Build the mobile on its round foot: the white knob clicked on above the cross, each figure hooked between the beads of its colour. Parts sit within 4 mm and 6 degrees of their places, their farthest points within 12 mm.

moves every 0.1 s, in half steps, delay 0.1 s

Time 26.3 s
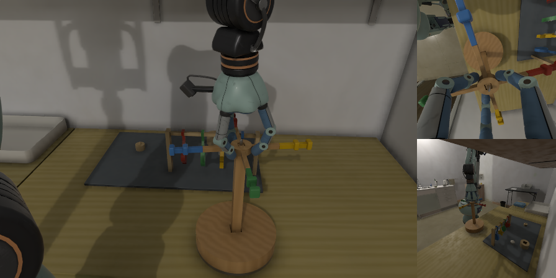C530 R513570370506600506566491575040t500475646i526513647m473514646e451463320

Ri504503500m497503500
Rt500495501i502502500m499502500
Ri500501500
Rm501500500
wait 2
R500488500
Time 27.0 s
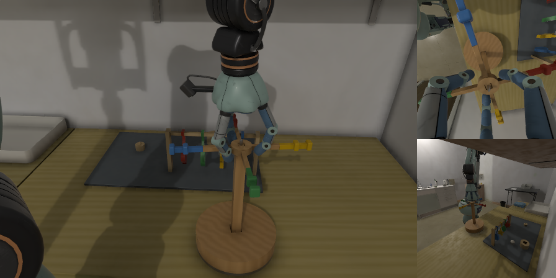C530 R513570370506600506566491575052t500466647i530517647m470517647e451463320

R500474500
R501458506
R499446514500502500500t500502500i499499500m501500500
R498444543500506500500t500501500i499500500
R496456575499508502500
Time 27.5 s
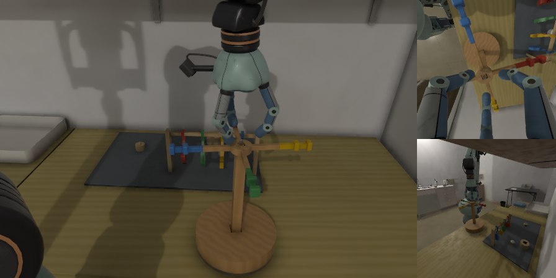C530 R512558376506600506568491573050t500468647i529517647m471517646e449462318

R495478604500514503500
R492500621502520501500
R492522624502522501500
R492540621502524501500
R494556618502524501500
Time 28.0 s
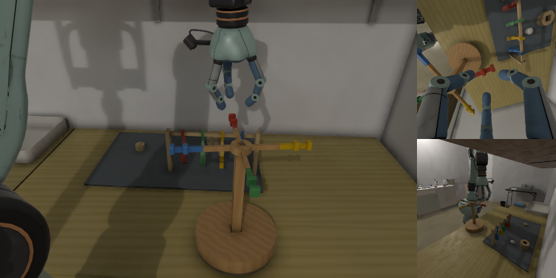C530 R511560405506600505580493560050t500468647i529517647m471517646e458469336

R495566614502524501500
R497574608503524500500
R498580603503524500500
R498584599502524501500
R501592596502524501500
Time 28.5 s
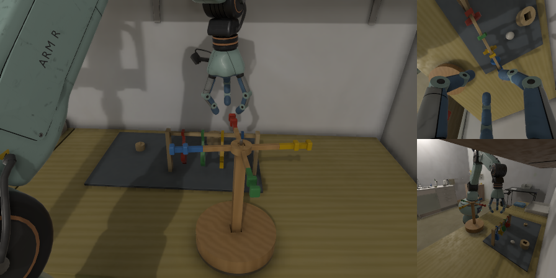C530 R510582436505600503592494539050t500468647i529517647m471517646e467488360

R501596588501522498500
R501600586501522498500
R500604580503524500500
R501604568503524500500
R499596554501520498500
